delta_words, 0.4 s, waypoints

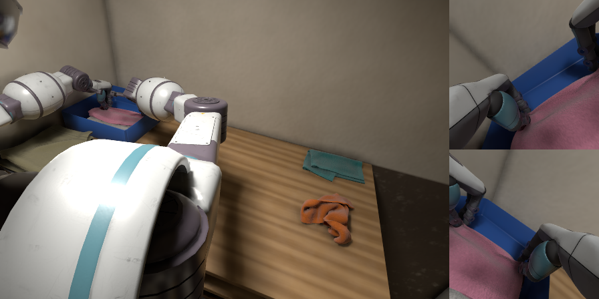R -319 629 1121, -6 97 24, 12 -23 97, 0, tips 22 46 153, 31 65 156, 5 62 154. L -521 627 1174, -3 97 24, -23 23 -95, 0, tips 22 -46 154, 31 -65 156, 6 -64 154. Base. Camera 683, 5 58 81, 100 -9 0

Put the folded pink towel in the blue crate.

R right 1 away 3 tipaway 0t500503497i499504498m500513500 L right 1 away 4t501497497i499496499m500489500
